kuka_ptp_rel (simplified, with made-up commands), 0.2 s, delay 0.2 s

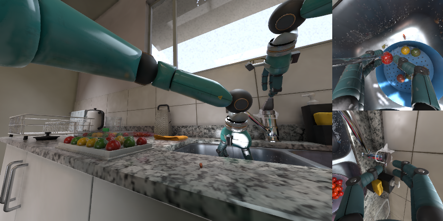R joints 137 59 -81 90 62 -73 68, 718 -111 372, 82 0 -57, 57 -1 82, 21, tips 0 -20 145, 12 19 147, -12 19 147. L joints 133 38 -105 83 -99 65 -41, 654 36 98, 45 10 -89, -40 -86 -30, 21, tips 0 20 145, 12 -18 146, -12 -19 147. Torso joints 350. Base. Head 29 -9. Camera 166 41 227, 86 48 15, 49 -87 0

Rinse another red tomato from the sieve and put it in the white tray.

R: GRIP(21.8)
L: PTP_REL {A1 3.58, A2 6.28, A3 0.85, A4 8.94, A5 1.10, A6 2.74, A7 1.85}
L: GRIP(6.2)
